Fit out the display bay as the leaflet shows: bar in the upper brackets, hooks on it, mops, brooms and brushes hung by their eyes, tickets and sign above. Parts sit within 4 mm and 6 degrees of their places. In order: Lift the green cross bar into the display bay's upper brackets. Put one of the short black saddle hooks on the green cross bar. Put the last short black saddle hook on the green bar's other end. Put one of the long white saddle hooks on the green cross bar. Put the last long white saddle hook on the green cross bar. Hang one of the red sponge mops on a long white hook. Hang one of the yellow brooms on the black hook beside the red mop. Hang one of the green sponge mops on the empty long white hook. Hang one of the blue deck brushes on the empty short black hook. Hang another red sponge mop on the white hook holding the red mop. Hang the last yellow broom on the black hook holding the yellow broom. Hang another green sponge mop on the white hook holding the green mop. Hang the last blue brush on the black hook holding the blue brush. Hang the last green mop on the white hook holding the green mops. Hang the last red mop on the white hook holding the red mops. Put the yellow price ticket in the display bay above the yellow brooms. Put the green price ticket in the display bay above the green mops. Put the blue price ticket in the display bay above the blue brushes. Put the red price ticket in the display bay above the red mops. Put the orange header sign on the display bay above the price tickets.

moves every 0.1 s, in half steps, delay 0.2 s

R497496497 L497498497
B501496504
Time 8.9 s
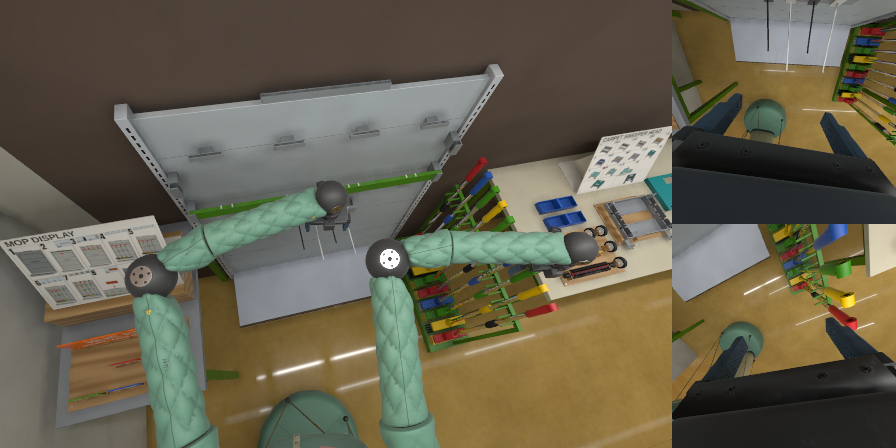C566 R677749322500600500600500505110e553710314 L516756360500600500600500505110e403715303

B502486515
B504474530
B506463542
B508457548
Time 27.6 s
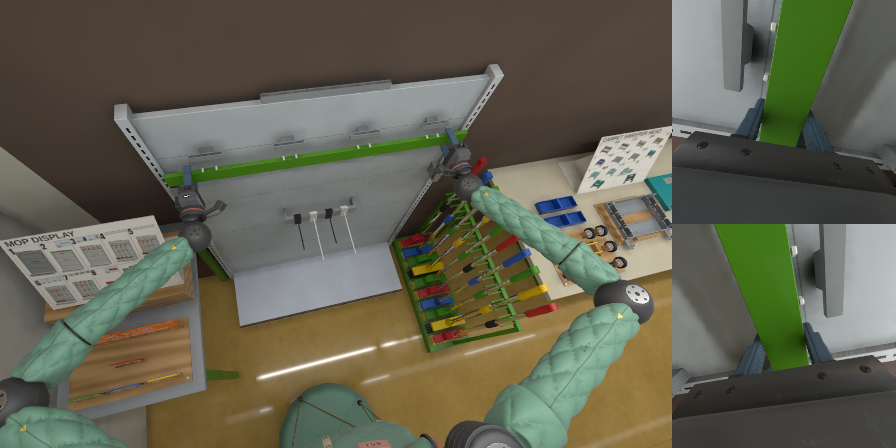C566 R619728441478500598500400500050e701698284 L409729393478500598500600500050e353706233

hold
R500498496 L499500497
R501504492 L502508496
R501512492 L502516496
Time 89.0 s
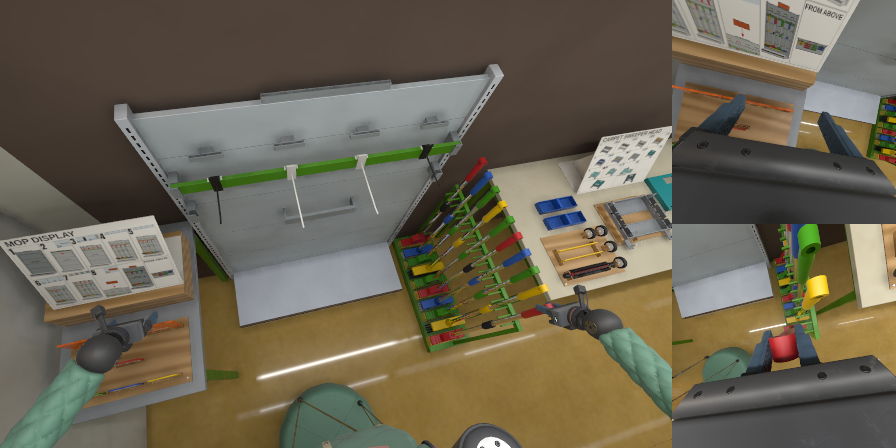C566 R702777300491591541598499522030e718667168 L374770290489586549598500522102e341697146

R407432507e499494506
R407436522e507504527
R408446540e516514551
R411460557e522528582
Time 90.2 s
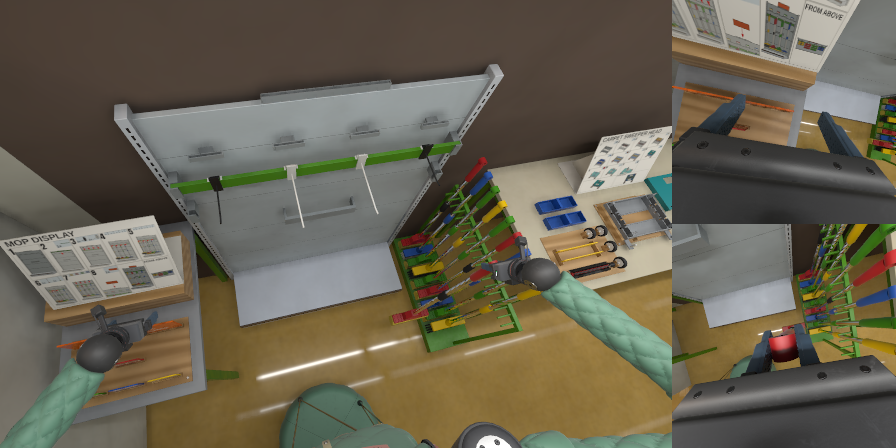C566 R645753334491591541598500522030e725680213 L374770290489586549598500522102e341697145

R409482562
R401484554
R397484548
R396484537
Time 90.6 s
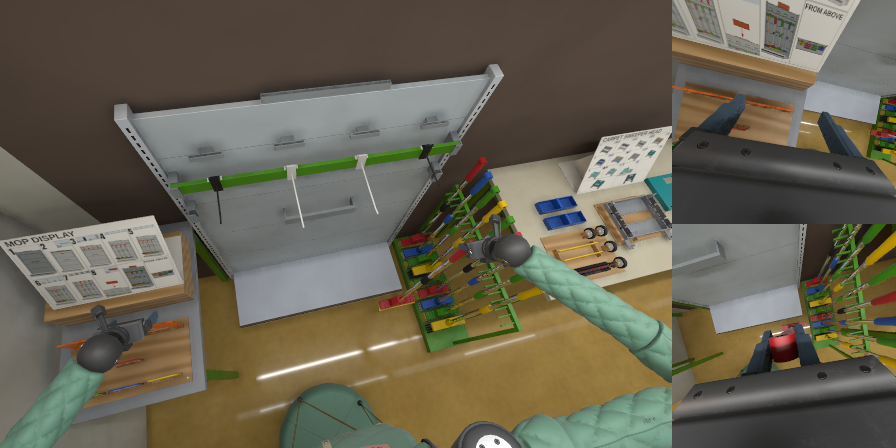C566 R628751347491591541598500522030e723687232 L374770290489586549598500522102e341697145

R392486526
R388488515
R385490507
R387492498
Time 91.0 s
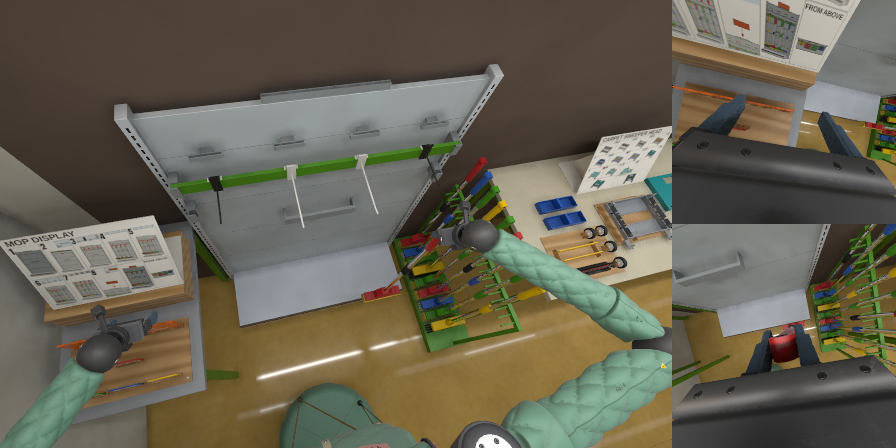C566 R603749356491591541598500522030e713700262 L374770290489586549598500522102e341697145

R387492489e432540603
R387494482e426532601
R389494479e421528598
R388494476
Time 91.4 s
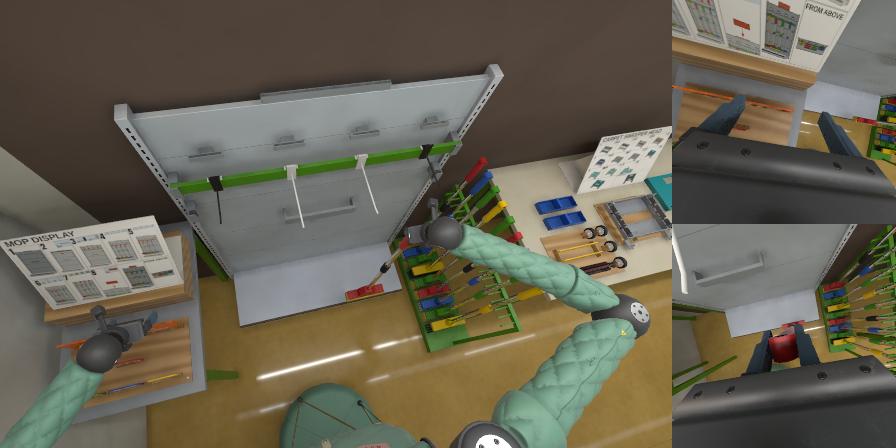C566 R580748355491591541598500522030e701708283 L374771290489586549598500522102e341697145

R388494476
R389496479
R389496479
R388496476e393524581
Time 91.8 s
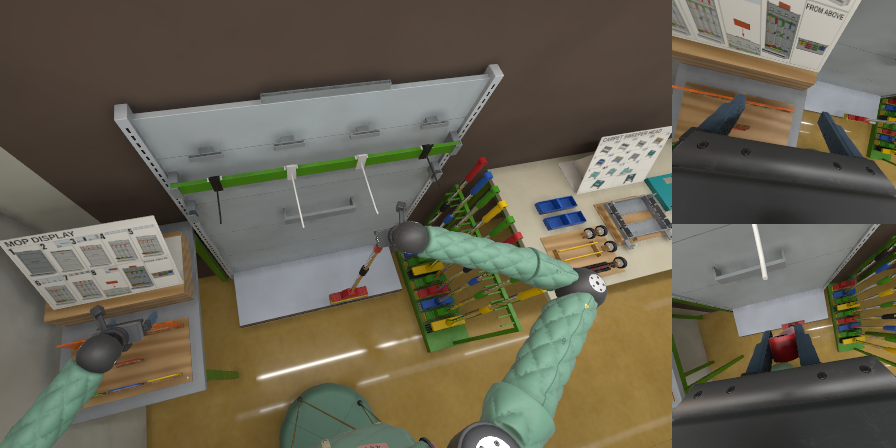C566 R559748352491591541598500522030e688713298 L374771289489586549598500522102e341697144

R390496477e392520574
R392494478e386516569
R392494478e386518563
R395494479e383520555
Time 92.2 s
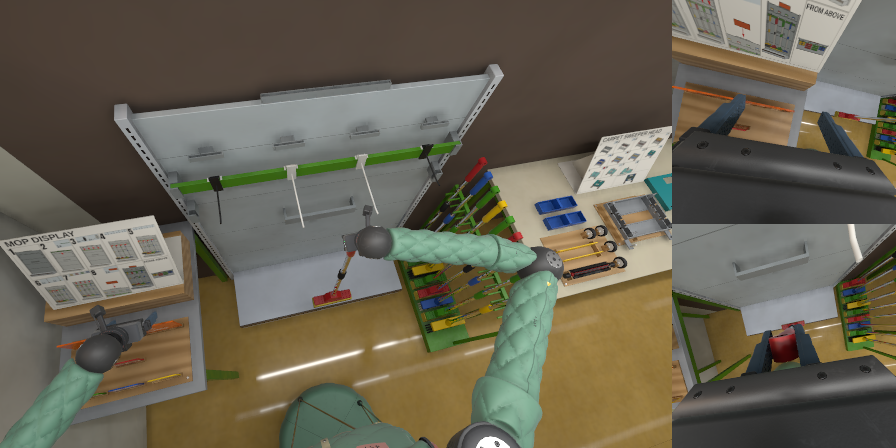C566 R535748348491591541598499522030e667718315 L374771290489586549598500522102e342697144

R400496484e387514548
R408494500
R419494514501500503500
R436494520
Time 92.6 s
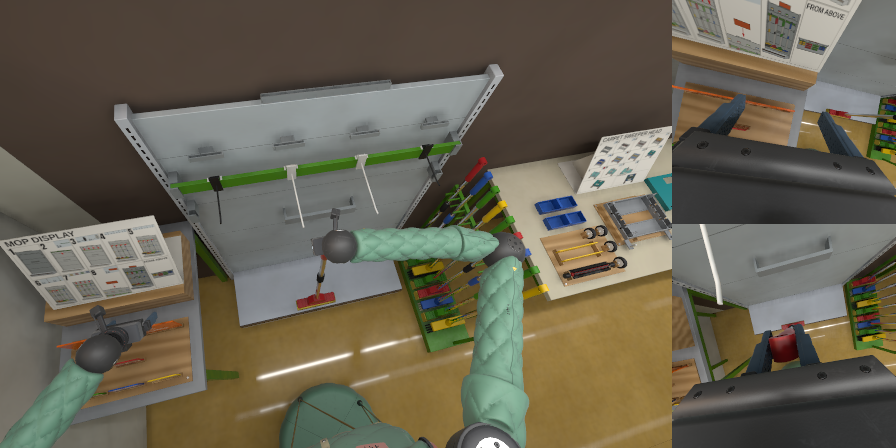C566 R510748346491591541598500522030e639721329 L374771289489586549598500522102e342697144

R452494518
R471494511
R486496502
hold
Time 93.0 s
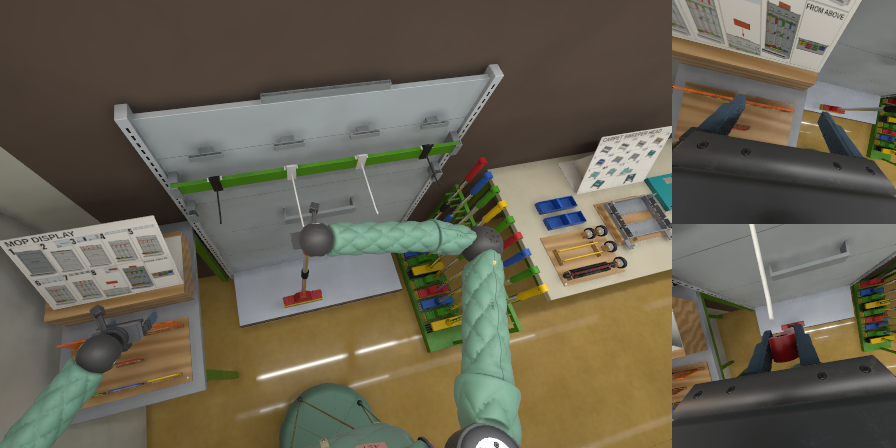C566 R499748350490591541598501522030e628722332 L374771290489586549598500522102e342697144

R501494498
hold
hold
hold
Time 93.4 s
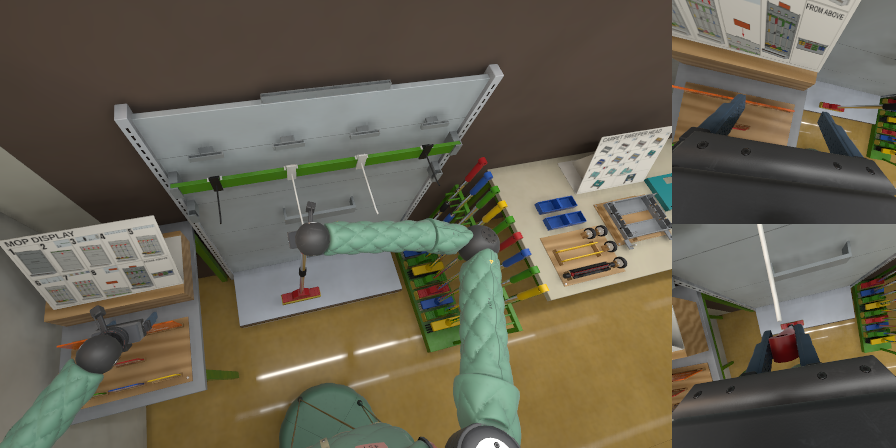C566 R498748350490591541598500522030e627722333 L374770289489586549598500522102e342697144

hold
hold
R507494499
hold
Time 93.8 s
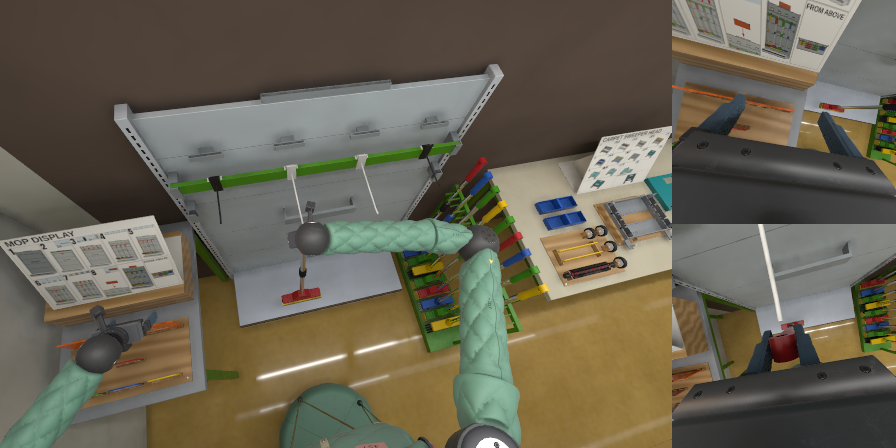C566 R498748350490591541598500522030e627722333 L374771289489586549598500522102e342697144

hold
hold
R501496507
R499496517502500501500
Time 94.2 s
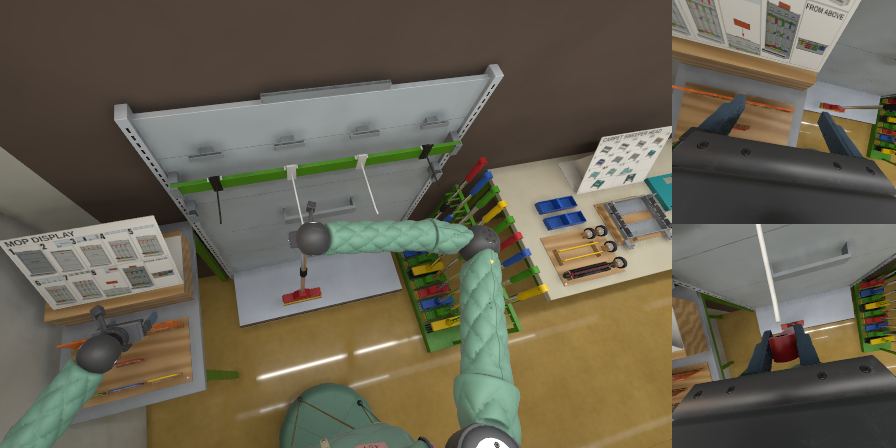C566 R498748350491591541598500522030e627722332 L374771289489586549598500522102e341697144

R499496526
R497496531e485494504
R494498537e487494505
R493498541502500501500e482496505
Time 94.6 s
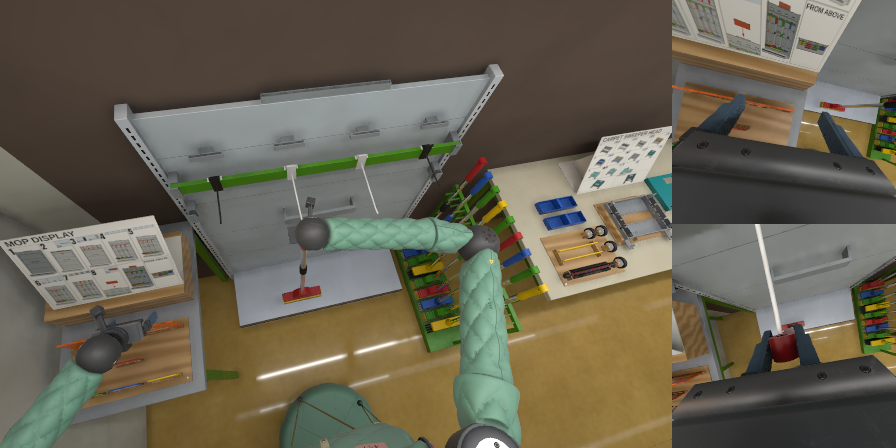C566 R498748355490591541598500522030e627722333 L374771289489586549598500522102e341697144

R490498551e478500505
R488498560e471498507
R485496572e468498508
R483494582e461498509
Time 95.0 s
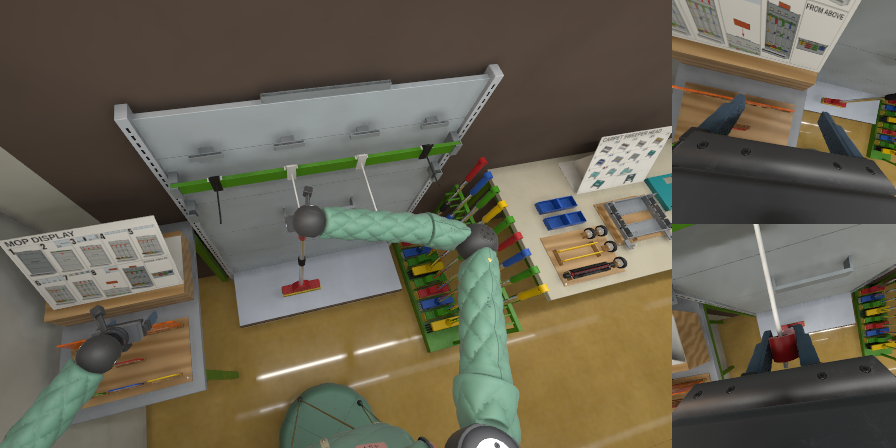C566 R495749365490590542598500522030e626721333 L374771289489586549598500522102e342697144

R480492588e456492511
R480494589e451492511
R484492585e454492510
R485492577e452494509
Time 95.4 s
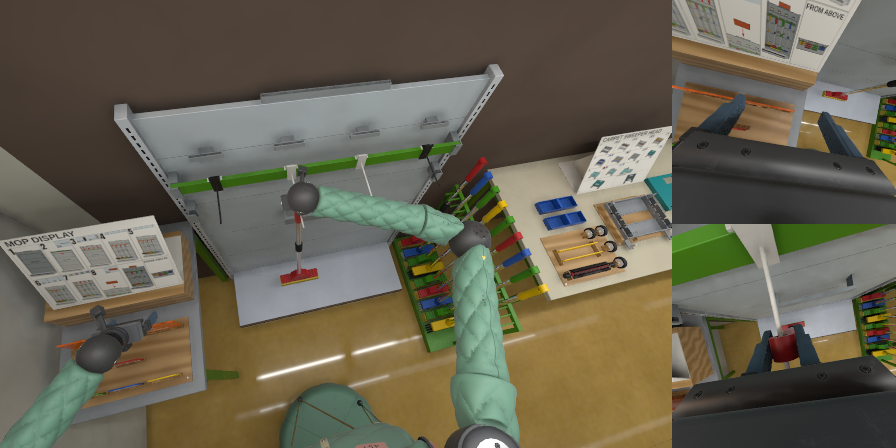C566 R491749385491590542598500522030e618719335 L374771290489586549598500522102e342697144

R490494557e459494508
R494496537
R499498517
R500498504
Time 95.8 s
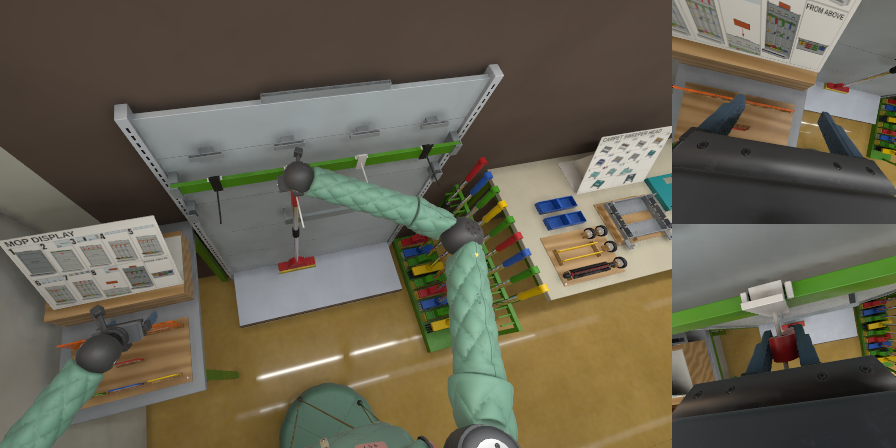C566 R488750398491590542598500522030e614717336 L374771290489586549598500522102e342697144

hold
R503498497
hold
hold
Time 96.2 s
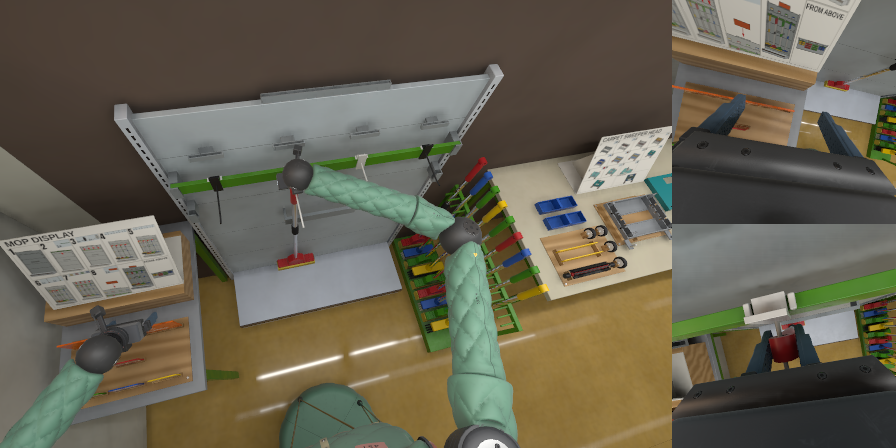C566 R487750399490590542598500522030e613718337 L374770289489586549598500522102e342697144

R503500499500500500530
hold
hold
hold
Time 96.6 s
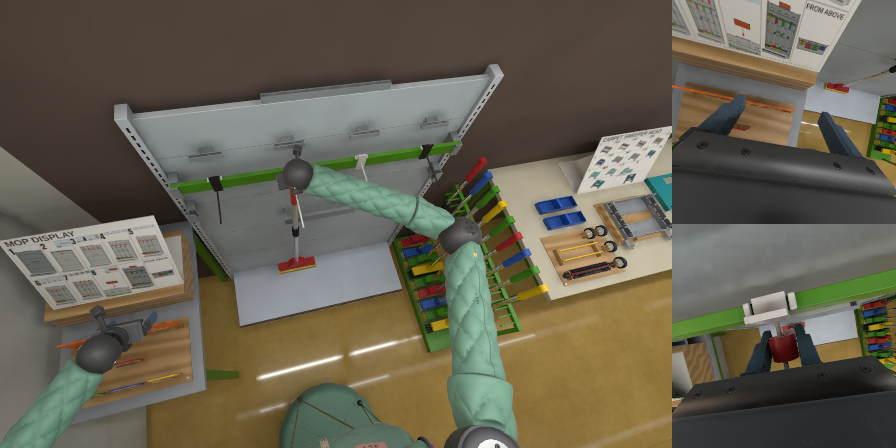C566 R487750399490590542598500522043e613718337 L374771289489586549598500522102e342697144

hold
hold
R505488494
R506472487
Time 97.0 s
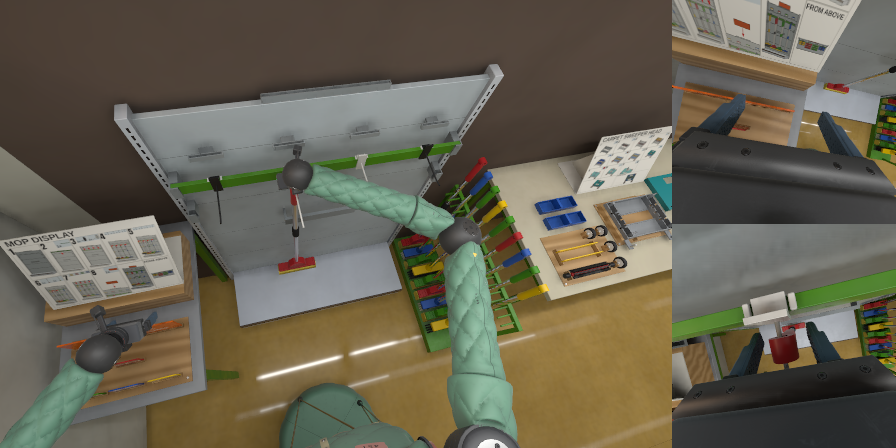C566 R487750399490590542598500522060e613718337 L374771289489586549598500522102e342697144

R512452477
R521430468
R540430465
R566444470e546478494
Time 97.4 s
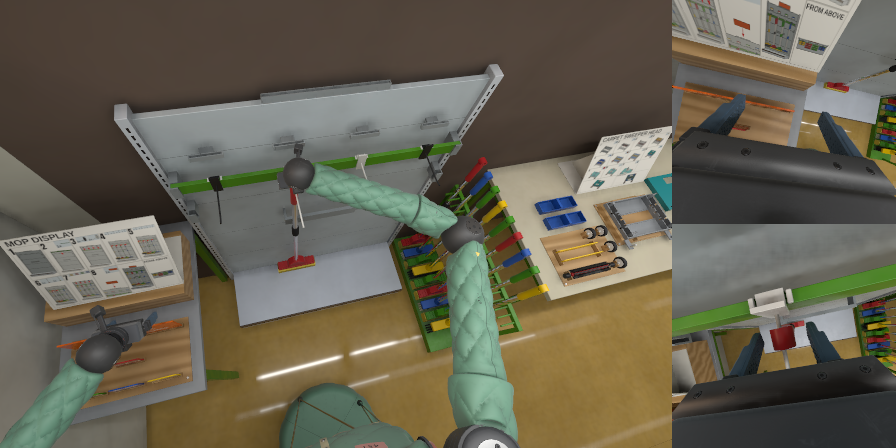C566 R489744396490590542598500522060e614716337 L374771290489586549598500522102e342697144

R592470480e572488486
R607488487
R615498488
R617498489
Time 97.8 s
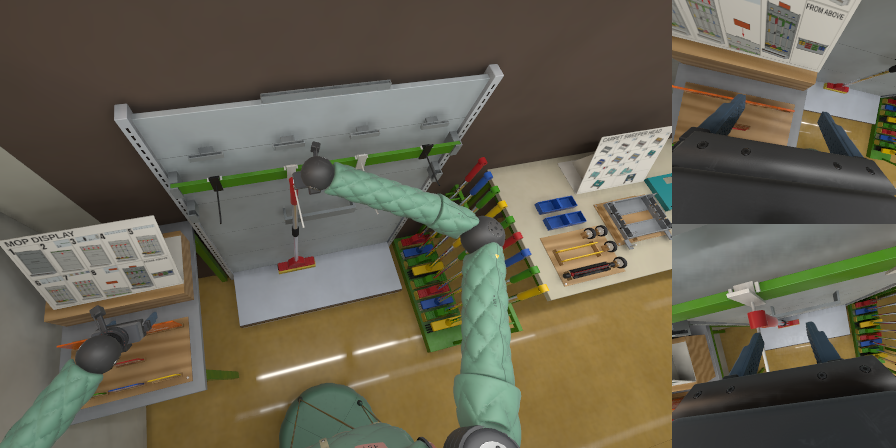C566 R503734390490590542598500522060e626711335 L374771289489586549598500522102e342697144

R617498489e591500464
R619500490e593498459
R615498488e588498456
R618498487e590500451
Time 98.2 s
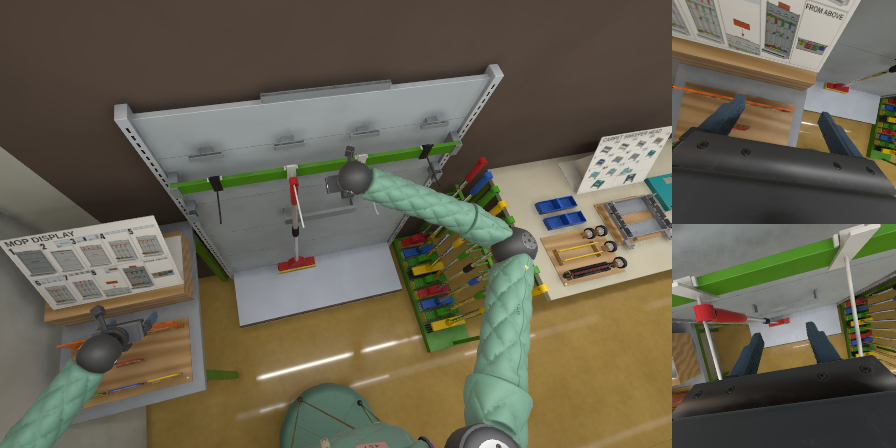C566 R530734388490590542598500522060e653712324 L374770289489586549598500522102e342697144

R619498488e587496447
R616498491e581492446
R619498490
R619498490
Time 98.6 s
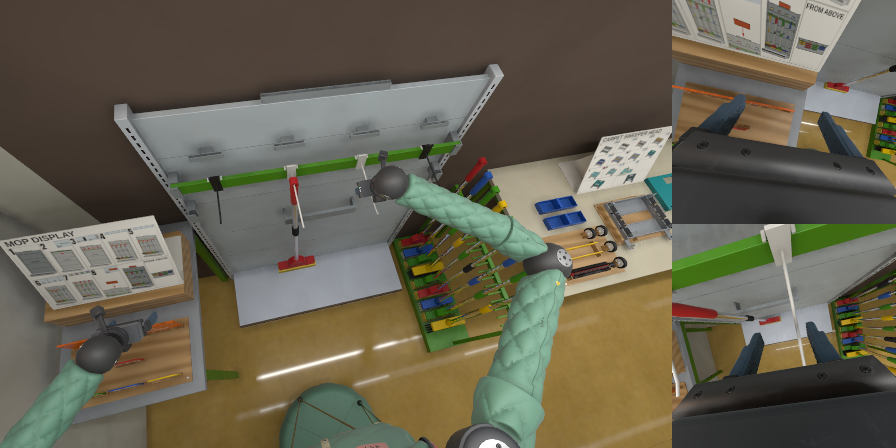C566 R554734385490590542598500522060e673710312 L374770289489586549598500522102e342697144

R619498490
R619498490
R615500488
R617498489e566478427
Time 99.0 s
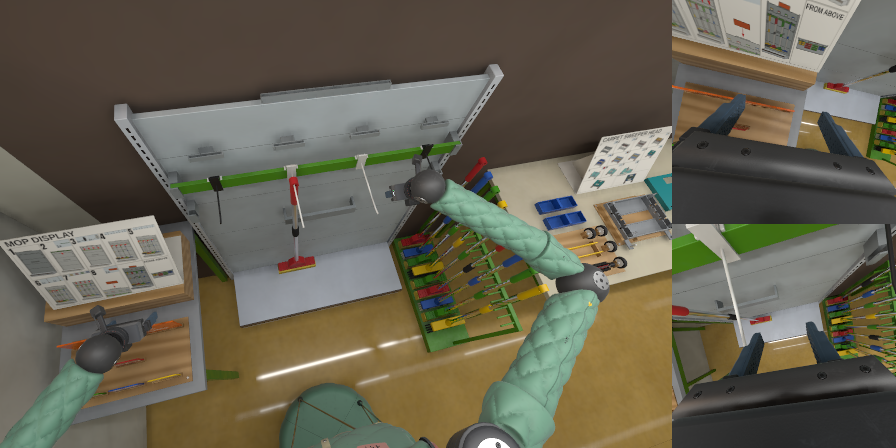C566 R575734383490590542598500522060e687708300 L374770289489586549598500522102e342697144

R619498490
R615498488
R613500487
R615498488
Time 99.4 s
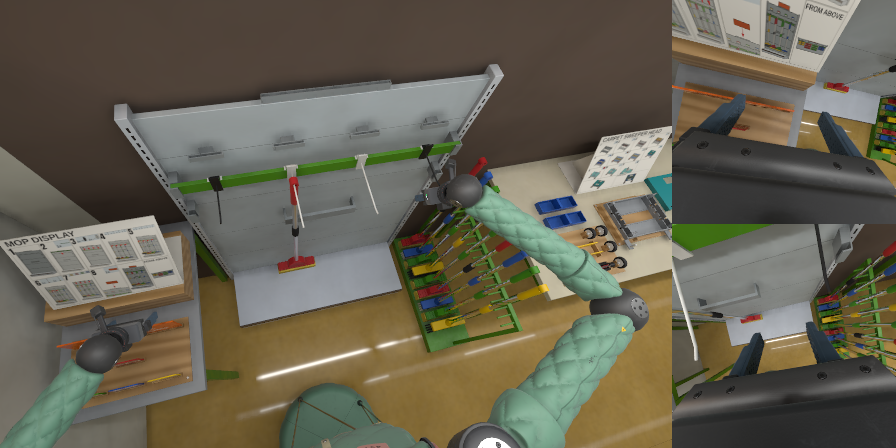C566 R603735380490590542598500522060e705703278 L374770289489586549598500522102e341697144

R614500485
R614504481
R612508476
R612512469
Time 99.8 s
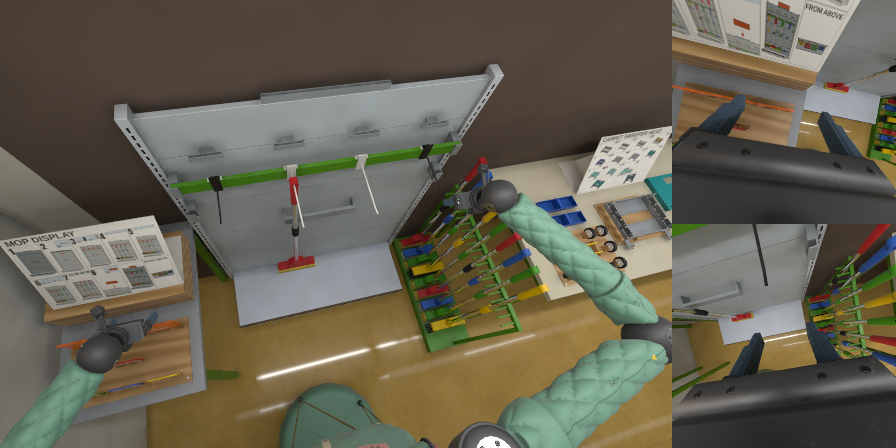C566 R626735377490590542598500522060e715698259 L374770289489586549598500522102e341697145

R610516464
R608520459
R602524454
R597528449e519474419
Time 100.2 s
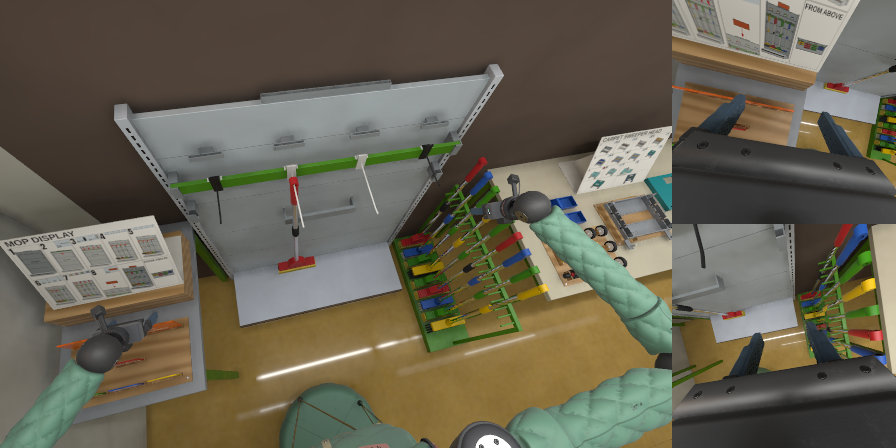C566 R649739370490590542598500522060e722690239 L374770289489586549598500522102e341697145

R591532444
R589536439
R587540434
R581542431
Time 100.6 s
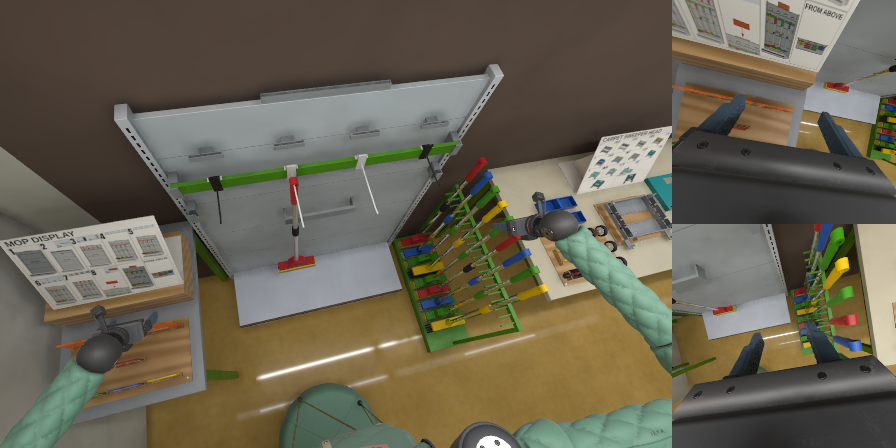C566 R667745360490590542598500522060e725685225 L374770289489586549598500522102e341697145

R578542428498500499500e502476426
R576544429
R578546428
R576546429
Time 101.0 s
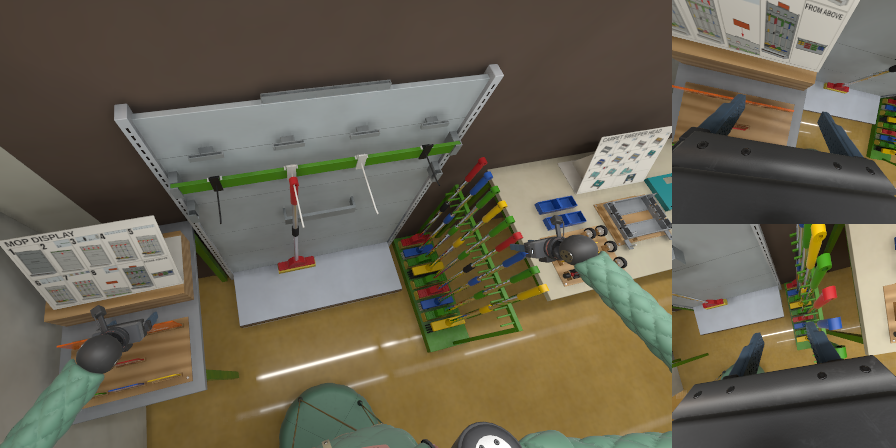C566 R684755345490590541598500522060e725678207 L374770289489586549598500522102e341697145

R577544427e494482440
R576544429e494488440
R577544427e492490448
R577546427e492492448
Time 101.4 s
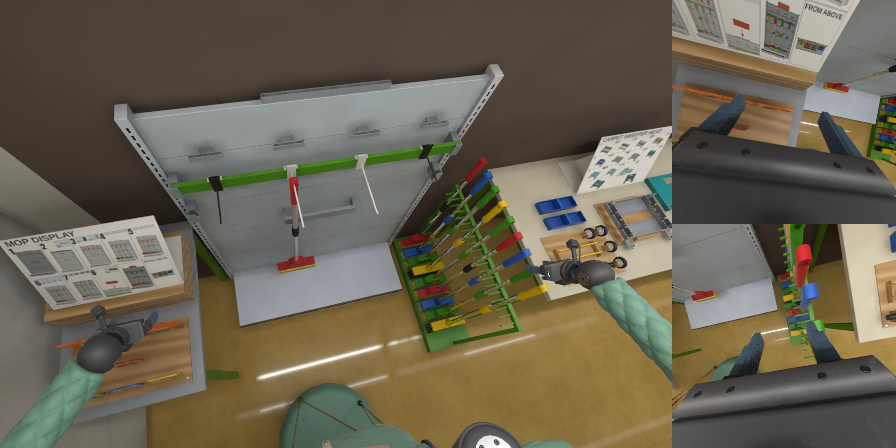C566 R702766329490590542598500522060e724672189 L374770289489586549598500522102e341697145

R566540435e494496460
R550530452e496502470
R532518468e497500481
R516508483
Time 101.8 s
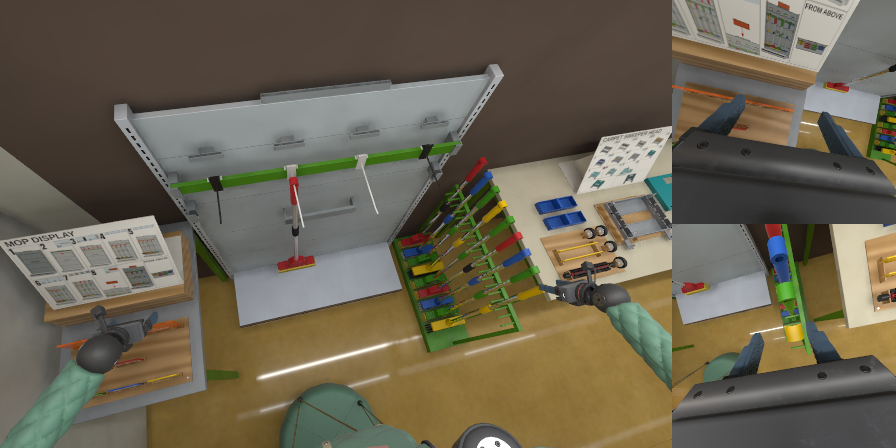C566 R715775316490590541598500522060e722671179 L374770289489586549598500522102e341697146

R506500492
hold
R500496496
hold
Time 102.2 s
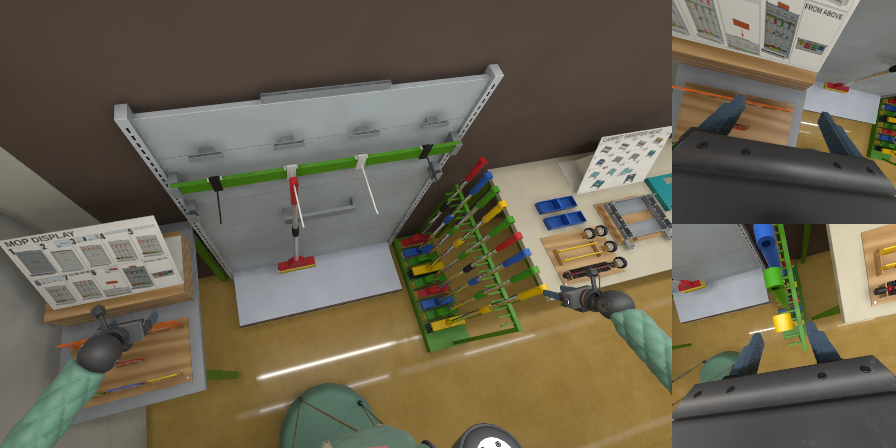C566 R718777314490591541598500522060e722672178 L374770290489586549598500522102e341697146

hold
hold
hold
hold
hold
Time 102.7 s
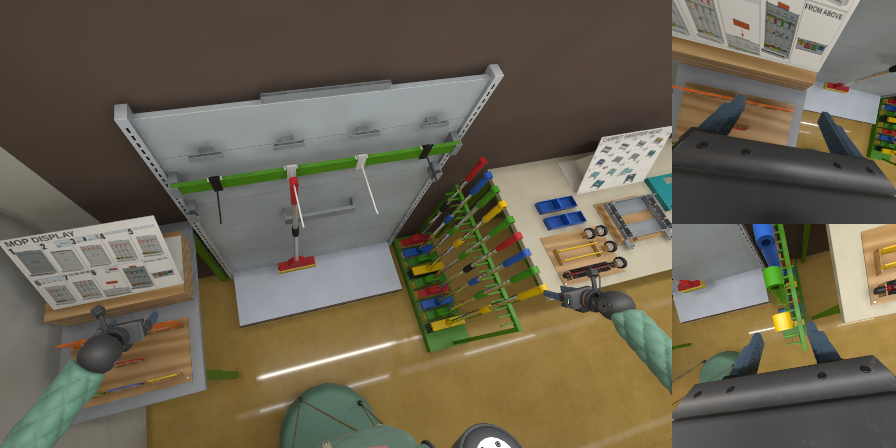C566 R718777314490591541598500522060e722671178 L374770290489586549598500522102e341697146

R495496498
hold
hold
R499498497
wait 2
R497506501
R497520507
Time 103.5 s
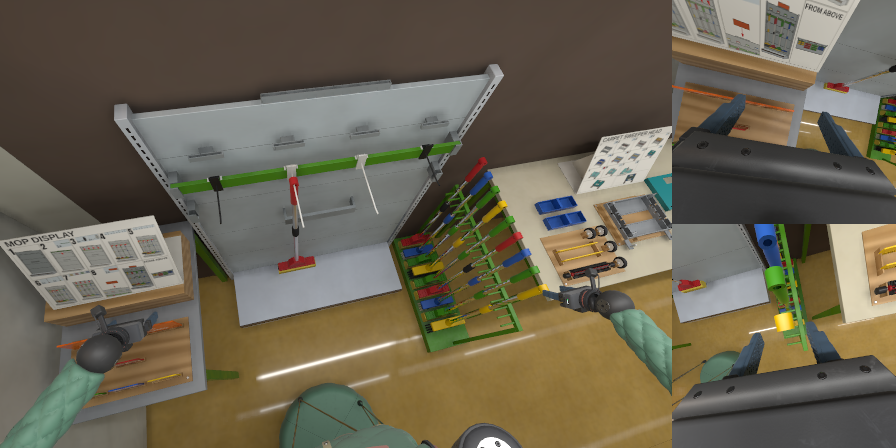C566 R717777314490591541598500522060e722671178 L374770289489586549598500522102e341697146

R494542519
R491560529
R492560527
R495546520
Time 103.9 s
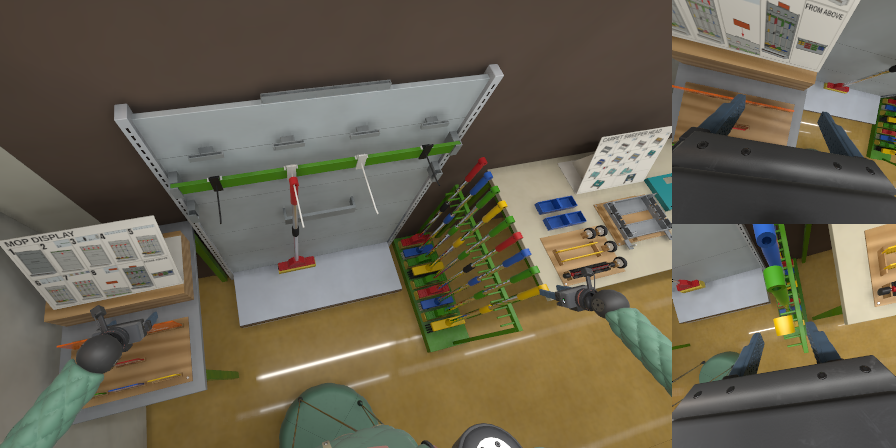C566 R716783317490591541598500522060e723674185 L374770289489586549598500522102e341697146

R498524510
R497510501
hold
hold
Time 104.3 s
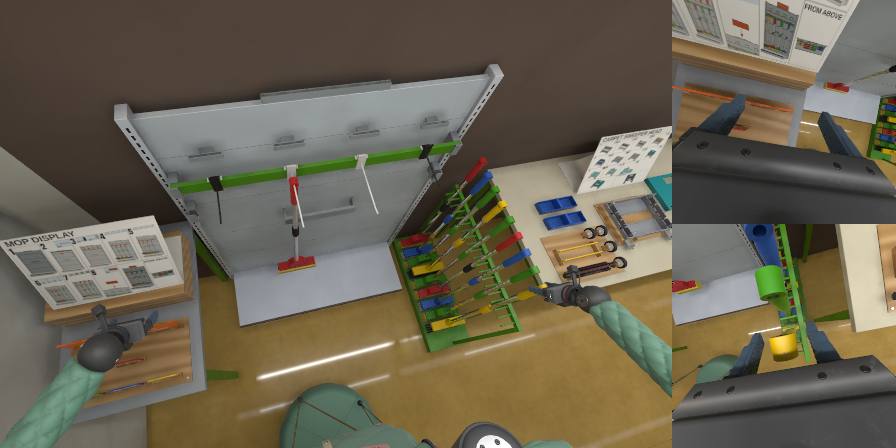C566 R716792321490591541598500522060e724675191 L375770290489586549598500522102e341697146

hold
R500498500500500500460
R500498500500500500460
R501498498500500500460
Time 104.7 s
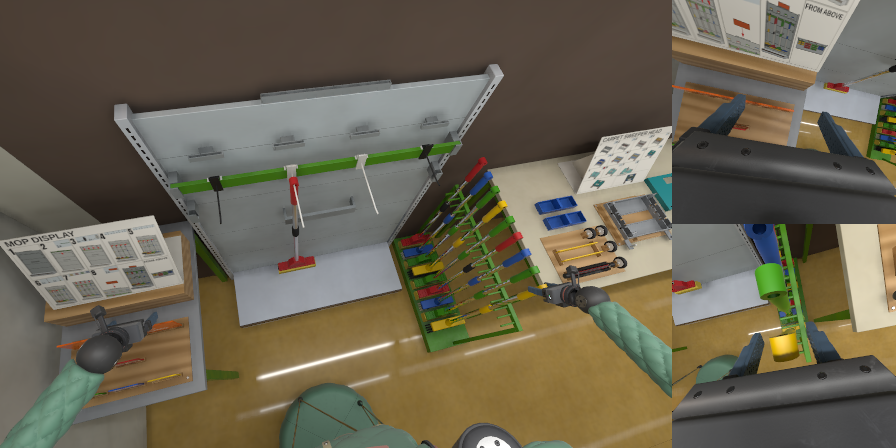C566 R715792321490591541598500522060e724676191 L374770289489586549598500522102e341697145

R499496497500500500460
hold
hold
hold
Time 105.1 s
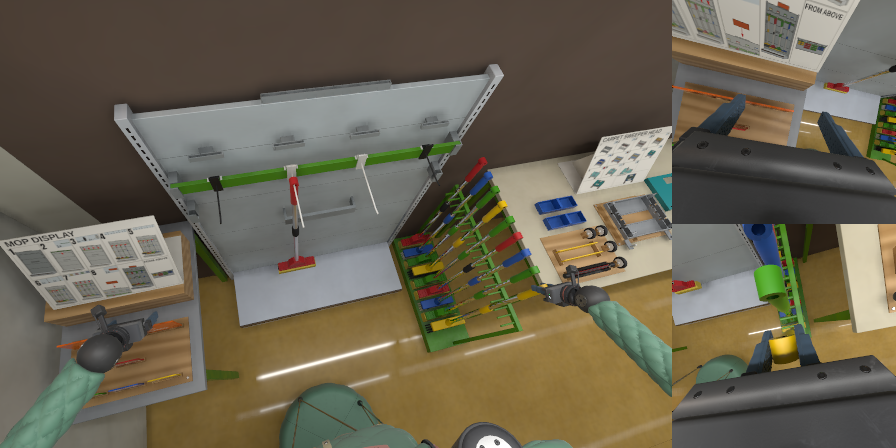C566 R715793321490591541598500522030e724676192 L374770289489586549598500522102e341697145

hold
R499486497500500500506e501506494
R499474497
R494456495
R485444493
R467442490
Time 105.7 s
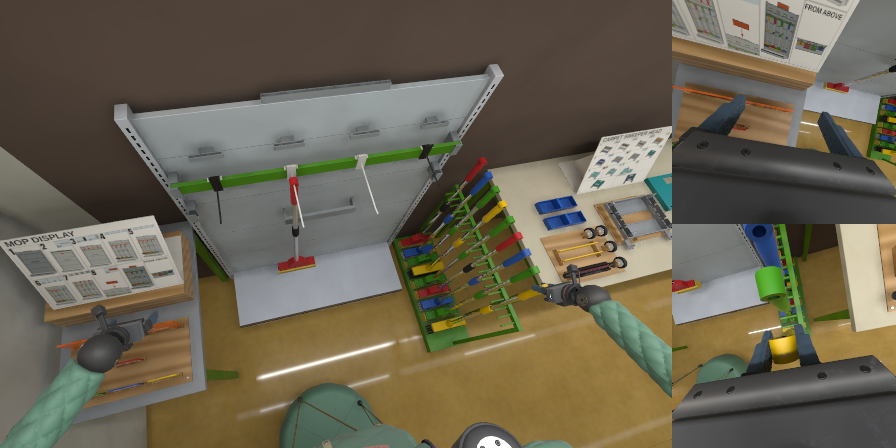C566 R716790321490591540598501522030e724675189 L374770290488586549598500522102e341697145

R447454485
R423462481e496484485
R409462479e496490489
R403450483e497490488
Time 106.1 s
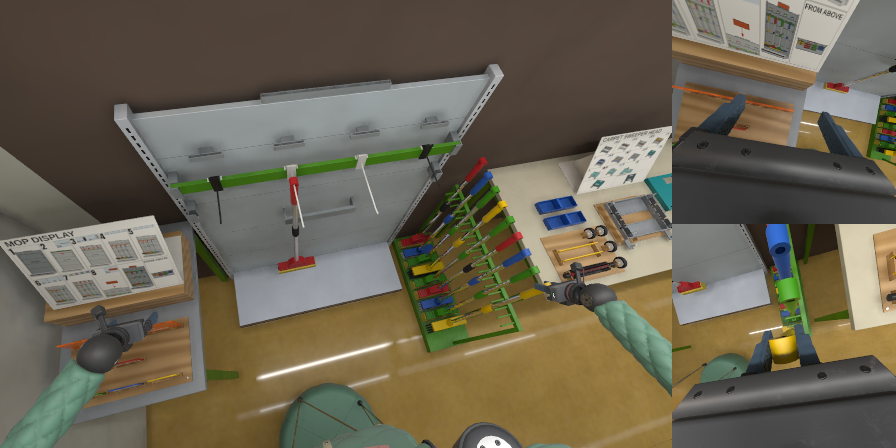C566 R707780319491591541598500522030e723671185 L374770289489586549598500522102e341697145

R400436488e497490492
R398426494e498496499
R400426503e502502514
R399434520e507512538
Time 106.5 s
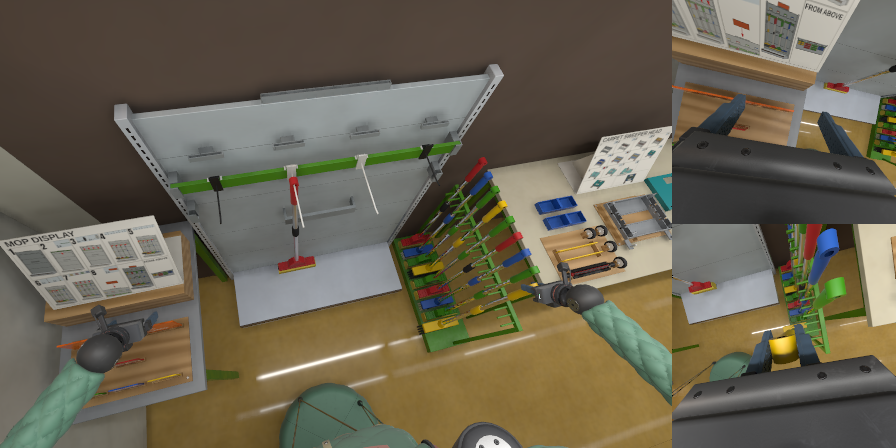C566 R687770317491591541598500522030e722669183 L374770290489586549598500522102e341698145

R397446539e512524567
R400462556e513536593
R400468567e512542611
R400474571e506548623
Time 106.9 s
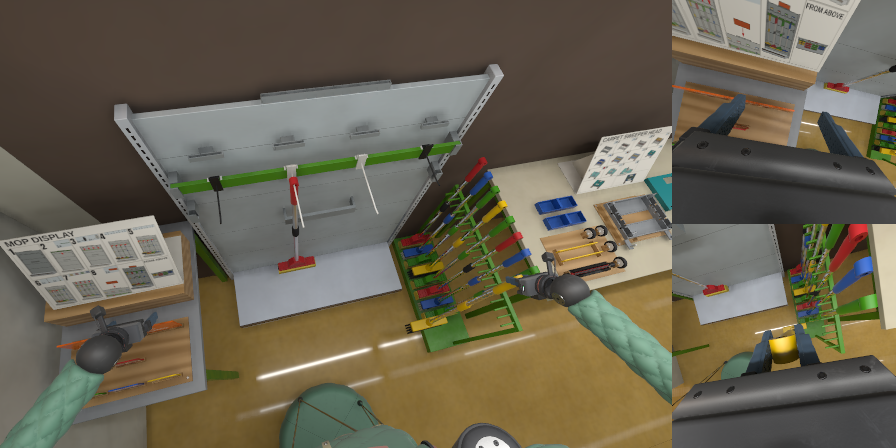C566 R666758323491591541598500522030e724673195 L374770289489586549598500522102e341698146

R400476571e498552631
R399476569
R396476565
R391478558
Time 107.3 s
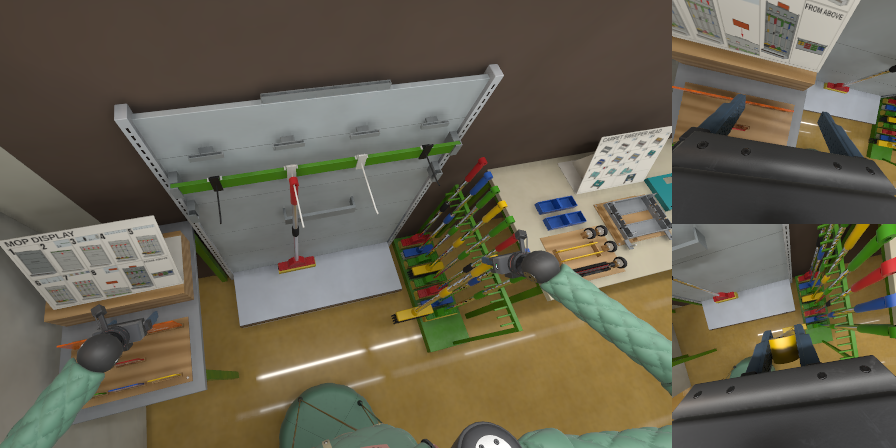C566 R646754339491591541598500522030e725683220 L374771290489586549598500522102e341698145

R390480549
R386482539
R382484528
R378486518e448546626
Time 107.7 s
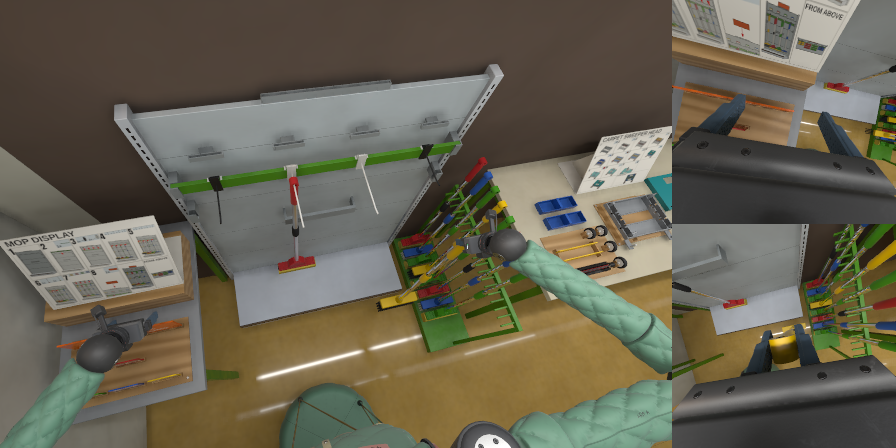C566 R626750350491591541598500522030e722691240 L374770290489586549598500522102e341697145

R376486508
R376488497
R377494486
R377494480
